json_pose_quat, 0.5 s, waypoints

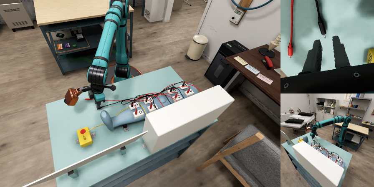R 412 -478 913, -4 -17 -99, 96 -27 1, 21. Base. Camera 900 -668 1651, -40 47 -79, 69 72 7
{"arm": {"position": [0.412, -0.478, 0.913], "rotation": [0.055, 0.793, 0.603, -0.065], "gripper": 0.021}, "base": [0.000, 0.000, 0.000]}

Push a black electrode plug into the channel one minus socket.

{"arm": {"position": [0.409, -0.468, 0.870], "rotation": [0.153, 0.775, 0.578, -0.205], "gripper": 0.015}}
